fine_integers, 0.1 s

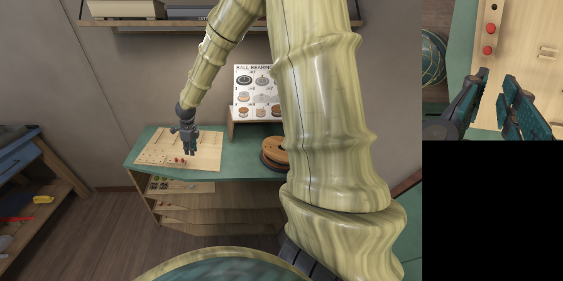R 666 -201 102, 0 0 -100, 75 -66 0, 23. Camera 127 -40 613, 69 -36 -63, -46 -89 0
66649,-20075,10176,28649,12883,8,2328

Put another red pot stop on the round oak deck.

67620,-16959,9248,28051,14260,110,2328
